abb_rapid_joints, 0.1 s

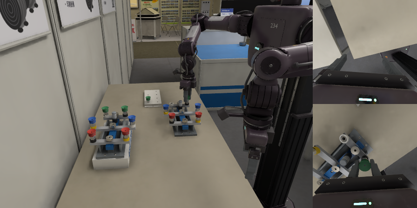R joints 91 63 -115 119 -68 -11 12, 370 -262 96, 0 0 -100, -75 -67 0, 32. L joints 124 69 -135 106 -74 8 92, 436 382 190, 0 0 -100, -52 -86 0, 110. Torso joints 813. Base. Camera 798 792 609, -20 -88 -44, -97 23 -2
T_ROB_R: MoveAbsJ [91.0,63.2,-115.2,118.9,-68.1,-11.1,11.6], vmax, fine, tool0;
T_ROB_R: g_MoveTo 31.9;
T_ROB_L: MoveAbsJ [123.5,68.6,-134.8,105.5,-74.1,7.6,92.2], vmax, fine, tool0;
T_ROB_L: g_MoveTo 110.0;
Set_torso [812.7];
Set_base [0.0,0.0,0.0];

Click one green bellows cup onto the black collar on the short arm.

T_ROB_R: MoveAbsJ [90.5,62.9,-115.4,118.5,-67.7,-11.5,11.5], vmax, fine, tool0;
T_ROB_R: g_MoveTo 0.0;
T_ROB_L: MoveAbsJ [123.5,68.5,-134.8,105.5,-74.1,7.6,92.2], vmax, fine, tool0;
